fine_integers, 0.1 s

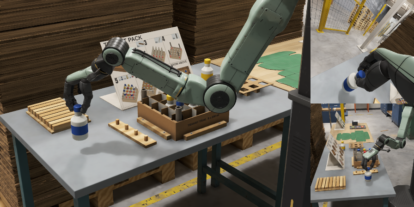R 517 476 172, 13 7 -99, 90 42 15, 20, tips 19 35 148, 31 75 150, 8 74 149, -14 51 68. Base. Camera -815 994 780, 78 -48 -39, -53 -85 -2
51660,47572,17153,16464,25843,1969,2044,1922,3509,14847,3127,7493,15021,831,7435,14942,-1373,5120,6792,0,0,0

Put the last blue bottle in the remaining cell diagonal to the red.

52275,44185,20990,17481,25097,1782,582,2126,5402,14252,2925,6487,14689,806,6816,14699,-1369,5121,6793,2,0,3
